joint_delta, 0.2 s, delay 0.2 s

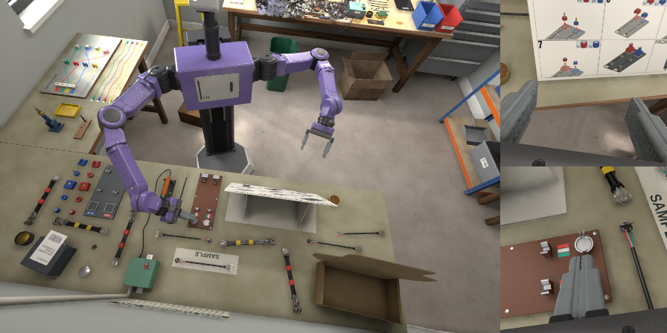R joints 100 45 58 69 142 56 -94, 651 -212 77, 24 69 -68, 94 -34 0, 0. L joints 106 105 75 121 95 51 -41, 492 371 179, 65 -46 -60, -58 -82 0, 94. Torso joints 744. Base. Camera 964 -84 1057, -45 15 -88, 22 97 6

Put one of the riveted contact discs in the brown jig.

R468490509483509487485500
